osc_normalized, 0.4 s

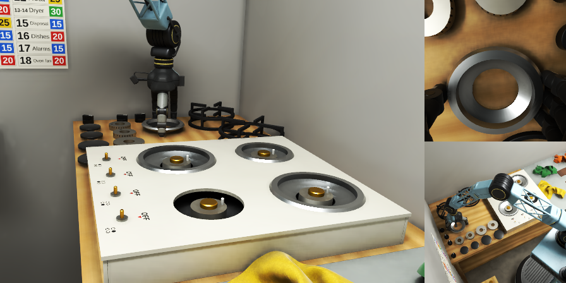R 790 357 25, 1 1 -100, 58 82 1, 130, tips 0 -78 177, 30 70 179, 0 76 178, -30 70 179. Camera 110 -737 365, 60 74 -30, 78 -62 4

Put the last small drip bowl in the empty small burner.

[-0.019, -0.041, 0.140, 0.000, 0.000, 0.000, -0.51, 0.000, 0.000, 0.000, 0.000, 0.000, 0.000, 0.000, 0.000, 0.000, 0.000, 0.000, 0.000]
